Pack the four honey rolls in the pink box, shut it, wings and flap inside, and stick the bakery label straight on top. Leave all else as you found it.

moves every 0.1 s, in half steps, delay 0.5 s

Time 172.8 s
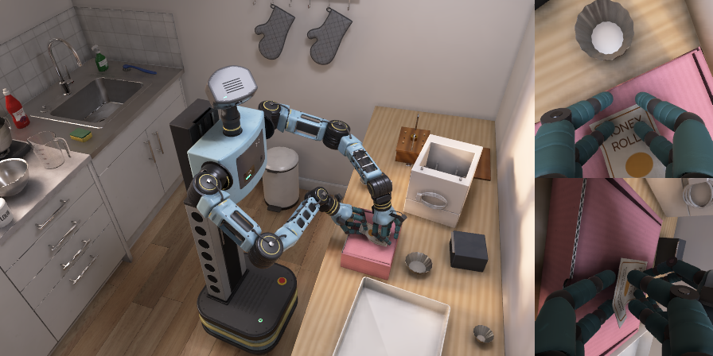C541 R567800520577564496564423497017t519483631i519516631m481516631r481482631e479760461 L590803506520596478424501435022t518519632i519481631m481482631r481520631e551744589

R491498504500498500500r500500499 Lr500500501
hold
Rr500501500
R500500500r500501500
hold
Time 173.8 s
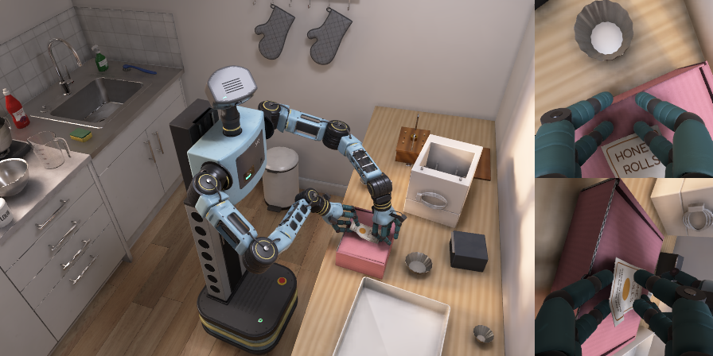C541 R560800523577564502564423502020t519482631i519518631m481518631r481480631e476760458 L590803506520596478424501435022t518519632i519481631m481480631r481519631e551745589

Rr500501500 L470482513501488502500r500499500
L454490518502482503500m500501499r500499499
L453500519505482504500
L462512515505486504500
L478520510
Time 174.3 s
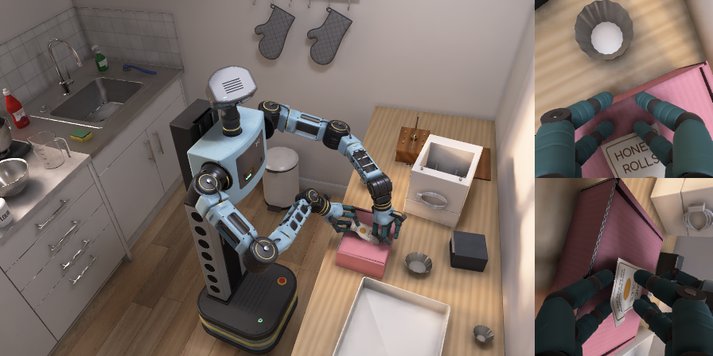C541 R560800523577564502564423502020t519482631i519518631m481518631r481481631e476760458 L591803506520596478424501435022t518519632i519481631m481480632r481520632e551744590

L489522505501496502500
Rr500499500
hold
hold
L500500500m500499501
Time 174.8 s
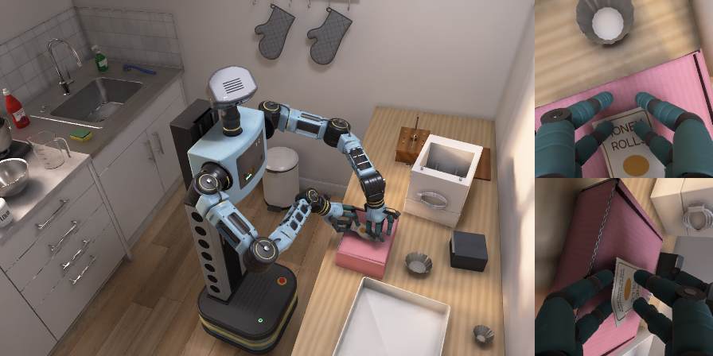C541 R560800523577564502564423502020t519482631i519518631m481518631r481482631e476760458 L583802509520596482431501428022t518519632i519481631m481481631r481519631e552745593

L498486501501498502500
L495478503502492503500r500502501e503484493
L486476507504486507500r500501501
L474480515509480511500
L464490522512476514500
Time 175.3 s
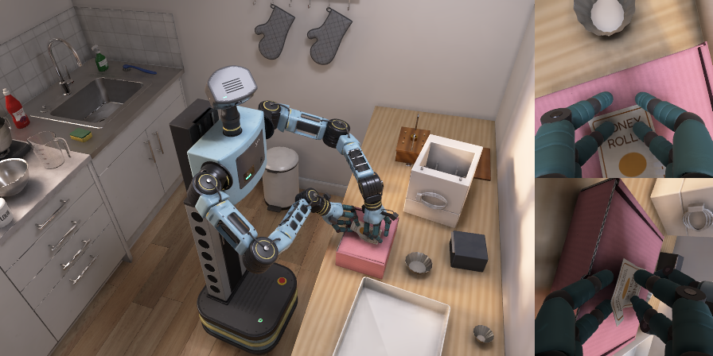C541 R560800523577564502564423502020t519482631i519518631m481518631r481481631e476760458 L583804510519597483432501427022t518519632i519481631m481482630r481518630e552746593

L464498522512476514500
L469504515509480513500
L479512512506486508500
L487518506503492505500
L493522504
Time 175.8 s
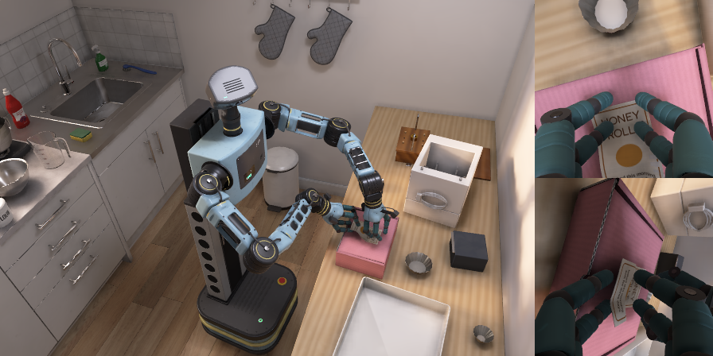C541 R560800523577564502564423502020t519482631i519518631m481518631r481481631e476760458 L580801511516598488439500421022t518519632i519481631m481481631r481520632e552743592

Rr500500501 L497524502
L498520501
L498514501
Rr500502500
Rr500503499
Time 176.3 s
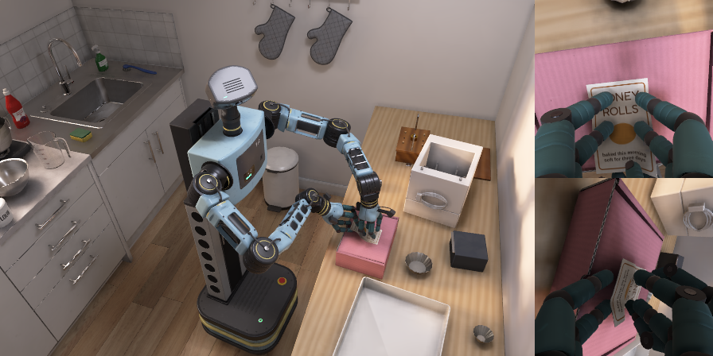C541 R560800523577564502564423502020t519482631i519518631m481518631r481481631e476760458 L576803514511599493447500415022t518519632i519481631m481481631r481520632e552745592

hold
Lm500501500r500501500
Rr500503499
hold
Rr500503498
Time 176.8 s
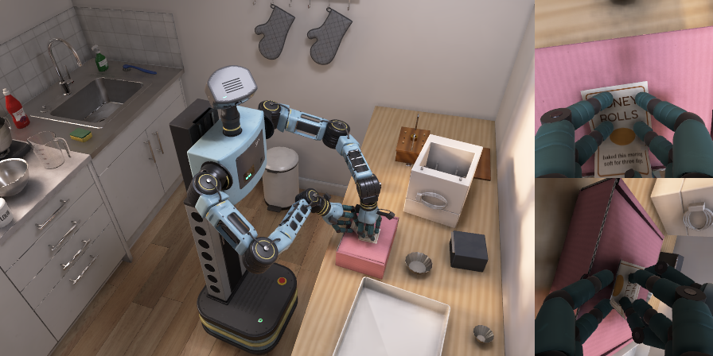C541 R560800522577564502564423502020t519482631i519518631m481518631r481480632e476760458 L576805514511599493447500415022t518519632i519481631m481480631r481519631e552745592

hold
hold
L498510501r500500501
Rr500503499 L498512501
hold
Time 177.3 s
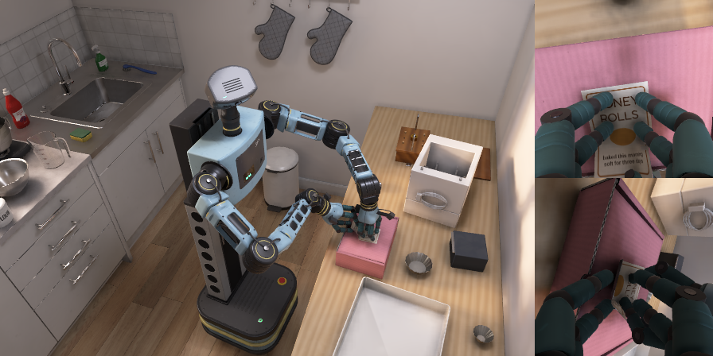C541 R560800522577564502564423502020t519482631i519518631m481518631r481481632e476760458 L576805514511599494447500415022t518519632i519481631m481481631r481519631e552746591

L499514503
hold
hold
R497498502 Lm500502501
R495498503
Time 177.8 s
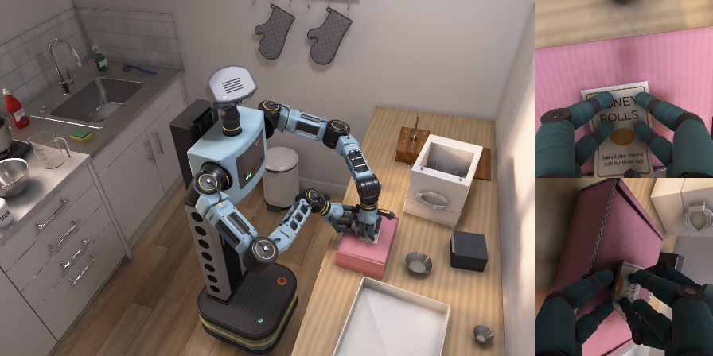C541 R560800522577564502564423502020t519482631i519518631m481518631r481481631e476760458 L576805514511599494447500415022t518519632i519481631m481480631r481519631e551746591

R492496506 Lr500501502
R491496504
R492496506
Rr500504499
R495496503 Lm500502500
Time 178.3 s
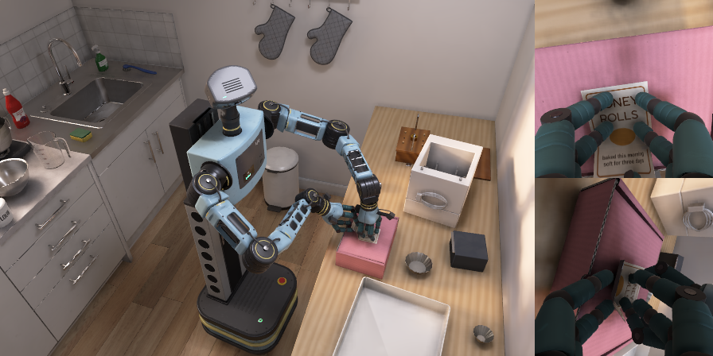C541 R560800523577564502564423502020t519482631i519518631m481518631r481481631e476760458 L576805514510599494447500415022t518519632i519481631m481481631r481519631e551746591

Rr500505499
Rr500505498
hold
Lr500502501
hold
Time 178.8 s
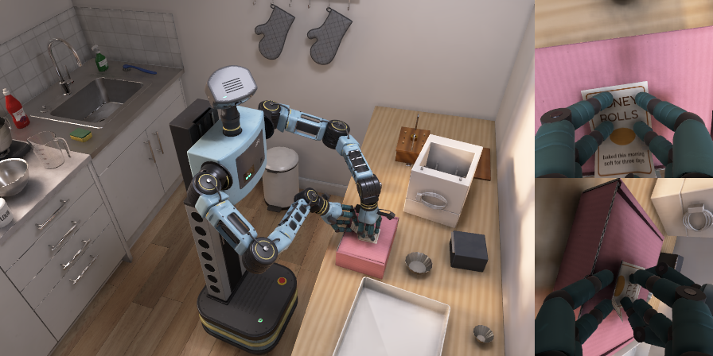C541 R559800523577564502564423502020t519482631i519518631m481518631r481480632e476760458 L576804514510599494447500415022t518519632i519481631m481481631r481519631e551745591

R497498502
R493496504
R489496505
R486494507
R484494508 Lm500502500
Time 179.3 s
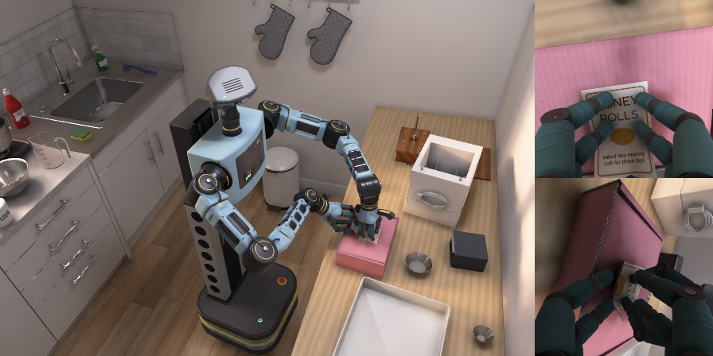C541 R559799523577564502564423502020t519482631i519518631m481518631r481482631e476760458 L576805514510599494447500415022t518519632i519481631m481481631r481519631e551746591

R482492509
R479492509
R479490509
R488496503r500499500 Lm500502500
R495498503
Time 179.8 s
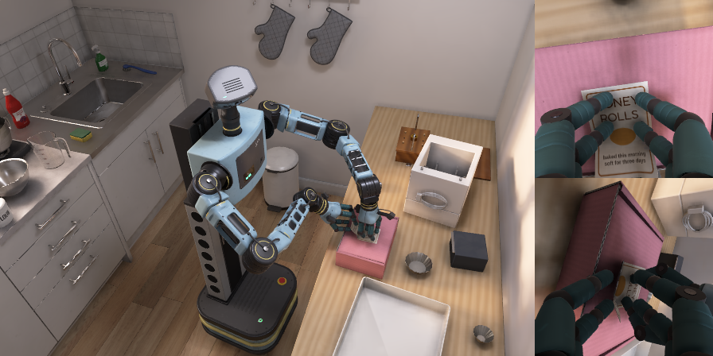C541 R558799524577564502564423502020t519482631i519518631m481518631r481480632e476760458 L576805514510599494447500415022t518519632i519481631m481481631r481519631e551746591

Rr500497501
hold
hold
Lm500501500
hold
